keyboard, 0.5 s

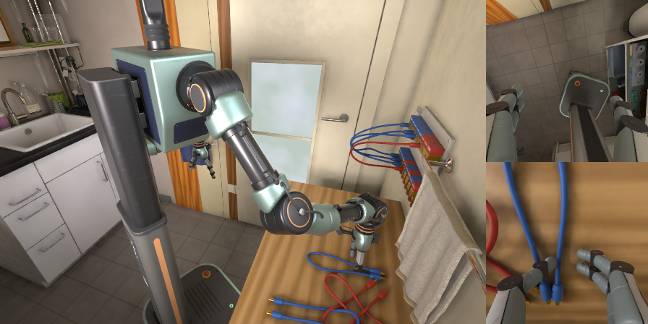R 377 724 554, 3 100 -1, 34 0 94, 30, tips 0 -24 145, 12 23 146, -12 22 146. L -223 685 1074, 0 100 0, 81 0 -58, 126, tips 0 75 145, 12 -74 147, -12 -74 147. Base. Camera 1523, -1 51 86, 100 2 0

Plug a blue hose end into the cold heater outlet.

R> d35 s8 q2
